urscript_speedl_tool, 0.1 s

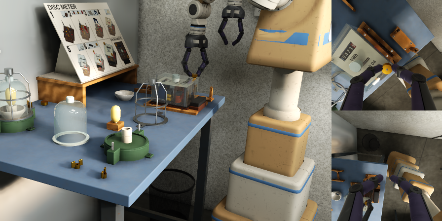R 282 183 1537, 0 100 0, 95 0 -30, 15, tips 0 -16 146, 0 15 147. L 125 289 1366, 0 100 0, 92 0 40, 19, tips 0 19 146, 0 -17 146. Base. Camera 413, 2 31 95, 100 -5 0

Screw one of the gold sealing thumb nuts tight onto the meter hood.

speedl(in_tool([-0.005, 0.002, -0.002, 0.00, 0.00, 0.00]), a=5) # right
rq_move(225) # right
set_thumb([0.000, 0.000, 0.000]) # right
set_index([0.000, 0.000, 0.000]) # right
speedl(in_tool([-0.005, 0.003, -0.004, 0.00, 0.03, -0.09]), a=5) # left
rq_move(207) # left
set_thumb([0.000, 0.022, -0.001]) # left
set_index([0.000, -0.024, -0.002]) # left
set_base([0.000, 0.000, 0.00])
